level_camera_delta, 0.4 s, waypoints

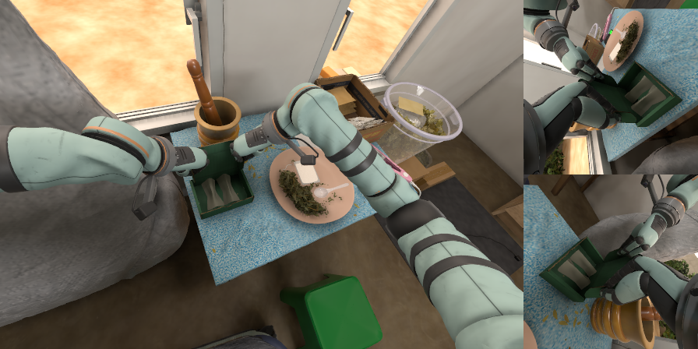R 19 421 291, -9 96 26, -96 -1 -29, 0, tips 14 33 104, 15 43 105, 6 38 53. L -89 422 244, -15 96 24, -85 0 -52, 0, tips 13 -34 104, 14 -44 105, 6 -38 53. Base. Head -17 30. Camera 534, 13 85 51, 99 -15 0

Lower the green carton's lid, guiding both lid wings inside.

R509512478528499514500t502511496i502492497m500500500 L510512477529501511500t501489496i502509496m500500500 B500500500
